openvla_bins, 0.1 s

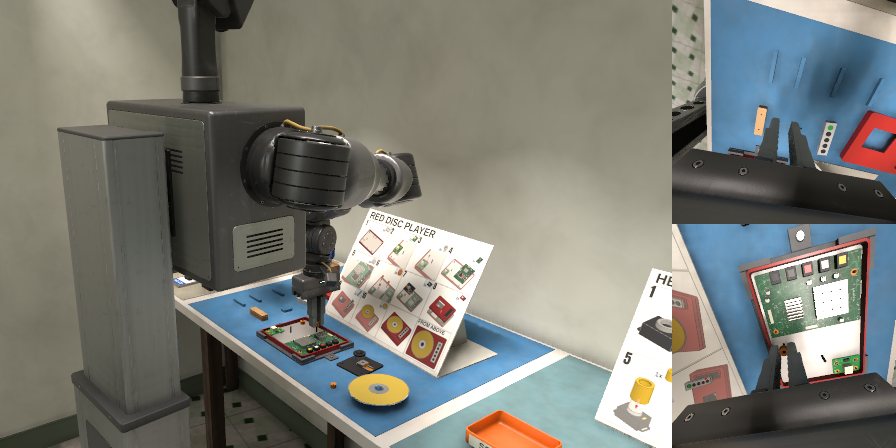R -47 233 1440, -1 97 25, -79 15 -60, 10. L -194 128 1582, -1 97 25, 79 -15 60, 14. Base. Camera 622, 1 -97 -25

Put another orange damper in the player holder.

128 130 128 128 128 128 0 128 128 128 128 128 128 33 128 128 128
